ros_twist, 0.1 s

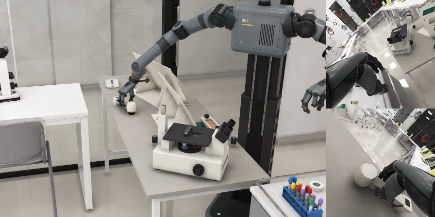R 185 -734 45, 1 1 -100, 89 -46 0, 24, tips 17 28 123, 25 68 125, 6 68 124, -13 42 57. L 480 356 352, 0 -2 -100, -73 69 -1, 45, tips 17 -16 123, 26 -78 125, 6 -78 124, -13 -40 67. Base. Camera 2276 550 1059, -82 -41 -39, -45 89 2

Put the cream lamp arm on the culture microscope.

right_twist: {linear: {x: 0.001, y: 0.000, z: 0.030}, angular: {x: 0.00, y: 0.00, z: 0.00}}
right_gripper: {position: 0.009}
right_thumb: {thumb_x: 0.000, thumb_y: 0.000, thumb_z: 0.000}
right_index: {index_x: 0.000, index_y: 0.000, index_z: 0.000}
right_middle: {middle_x: 0.000, middle_y: 0.000, middle_z: 0.000}
right_ring: {ring_x: 0.000, ring_y: 0.000, ring_z: 0.000}
left_twist: {linear: {x: -0.046, y: -0.110, z: -0.051}, angular: {x: 0.00, y: 0.00, z: -0.17}}
left_gripper: {position: 0.045}
left_thumb: {thumb_x: 0.000, thumb_y: 0.000, thumb_z: 0.000}
left_index: {index_x: 0.000, index_y: 0.000, index_z: 0.000}
left_middle: {middle_x: 0.000, middle_y: 0.000, middle_z: 0.000}
left_ring: {ring_x: 0.000, ring_y: 0.000, ring_z: 0.000}
cmd_vel: {linear: {x: 0.000, y: 0.000}, angular: {z: 0.00}}
